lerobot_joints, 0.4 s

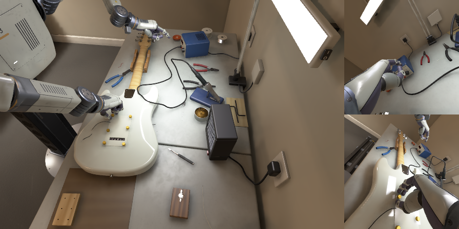R joints 116 18 -145 118 -141 2 -123, 405 -13 83, 0 1 -100, 11 99 1, 18, tips 15 30 124, 24 63 125, 6 63 125, -9 40 65, -22 39 59. L joints 42 98 -74 135 4 -63 106, 430 464 138, 32 20 -93, -79 -48 -37, 0, tips 33 -78 94, 29 -110 121, 5 -40 64, -10 -37 59, -22 -37 54. Torso joints 640. Base. Camera 791 -405 716, -19 58 -79, 95 31 0
{"right_j1.pos": 115.5, "right_j2.pos": 17.8, "right_j3.pos": -145.4, "right_j4.pos": 118.2, "right_j5.pos": -141.0, "right_j6.pos": 2.0, "right_j7.pos": -123.1, "right_grip.pos": 18, "right_thumb_x.pos": 15.2, "right_thumb_y.pos": 30.3, "right_thumb_z.pos": 124.1, "right_index_x.pos": 23.9, "right_index_y.pos": 62.7, "right_index_z.pos": 125.1, "right_middle_x.pos": 6.2, "right_middle_y.pos": 63.3, "right_middle_z.pos": 125.2, "right_ring_x.pos": -9.5, "right_ring_y.pos": 39.7, "right_ring_z.pos": 65.4, "right_little_x.pos": -21.6, "right_little_y.pos": 38.9, "right_little_z.pos": 59.4, "left_j1.pos": 42.0, "left_j2.pos": 98.5, "left_j3.pos": -73.8, "left_j4.pos": 135.0, "left_j5.pos": 4.4, "left_j6.pos": -63.4, "left_j7.pos": 106.1, "left_grip.pos": 0, "left_thumb_x.pos": 33.0, "left_thumb_y.pos": -78.1, "left_thumb_z.pos": 94.4, "left_index_x.pos": 29.2, "left_index_y.pos": -110.4, "left_index_z.pos": 121.0, "left_middle_x.pos": 5.3, "left_middle_y.pos": -40.4, "left_middle_z.pos": 64.0, "left_ring_x.pos": -10.0, "left_ring_y.pos": -37.3, "left_ring_z.pos": 59.0, "left_little_x.pos": -21.9, "left_little_y.pos": -37.2, "left_little_z.pos": 54.0, "t1.pos": 640.4, "forward.pos": 0.0, "left.pos": 0.0, "turn_left.pos": 0.0}

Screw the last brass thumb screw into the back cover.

{"right_j1.pos": 116.5, "right_j2.pos": 16.0, "right_j3.pos": -146.9, "right_j4.pos": 117.0, "right_j5.pos": -150.0, "right_j6.pos": -1.9, "right_j7.pos": -115.6, "right_grip.pos": 19, "right_thumb_x.pos": 15.2, "right_thumb_y.pos": 30.4, "right_thumb_z.pos": 124.1, "right_index_x.pos": 23.9, "right_index_y.pos": 62.8, "right_index_z.pos": 125.1, "right_middle_x.pos": 5.4, "right_middle_y.pos": 64.1, "right_middle_z.pos": 124.9, "right_ring_x.pos": -9.9, "right_ring_y.pos": 39.7, "right_ring_z.pos": 64.9, "right_little_x.pos": -21.4, "right_little_y.pos": 39.1, "right_little_z.pos": 59.0, "left_j1.pos": 42.1, "left_j2.pos": 98.5, "left_j3.pos": -73.8, "left_j4.pos": 135.0, "left_j5.pos": 4.5, "left_j6.pos": -63.4, "left_j7.pos": 106.1, "left_grip.pos": 0, "left_thumb_x.pos": 33.2, "left_thumb_y.pos": -78.3, "left_thumb_z.pos": 94.8, "left_index_x.pos": 29.1, "left_index_y.pos": -110.7, "left_index_z.pos": 120.7, "left_middle_x.pos": 5.3, "left_middle_y.pos": -40.4, "left_middle_z.pos": 63.9, "left_ring_x.pos": -10.1, "left_ring_y.pos": -37.4, "left_ring_z.pos": 58.8, "left_little_x.pos": -21.7, "left_little_y.pos": -37.0, "left_little_z.pos": 54.4, "t1.pos": 640.0, "forward.pos": 0.0, "left.pos": 0.0, "turn_left.pos": 0.0}
